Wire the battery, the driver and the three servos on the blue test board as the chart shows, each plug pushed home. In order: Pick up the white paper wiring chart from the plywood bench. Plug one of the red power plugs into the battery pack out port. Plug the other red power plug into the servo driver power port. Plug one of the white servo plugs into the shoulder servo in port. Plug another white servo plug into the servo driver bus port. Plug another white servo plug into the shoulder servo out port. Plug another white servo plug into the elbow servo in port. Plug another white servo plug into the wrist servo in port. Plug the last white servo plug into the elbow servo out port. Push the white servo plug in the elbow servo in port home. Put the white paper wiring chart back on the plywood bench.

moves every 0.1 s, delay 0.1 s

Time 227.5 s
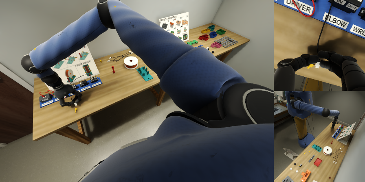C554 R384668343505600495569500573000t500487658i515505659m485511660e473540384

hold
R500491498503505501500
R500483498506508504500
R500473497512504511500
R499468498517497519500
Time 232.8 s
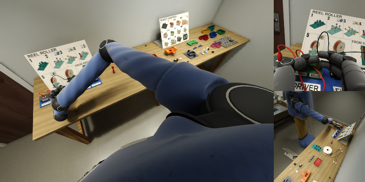C554 R347659368449509586585492552000t500487658i515504659m485511660e465581375

hold
hold
R499500499
hold
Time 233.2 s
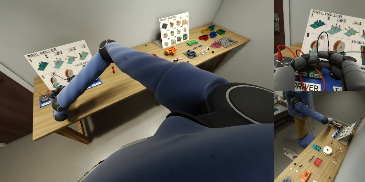C554 R347659368449509586585492552000t500487658i515504659m485511660e465581375

R499500499
R500501499
hold
hold
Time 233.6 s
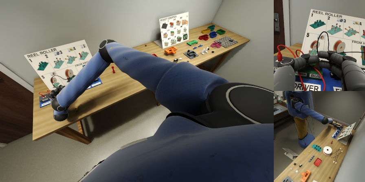C554 R347659368449509586585492552000t500487658i515504659m485511660e465581374

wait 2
R500499498
R500497498
R499497499
hold
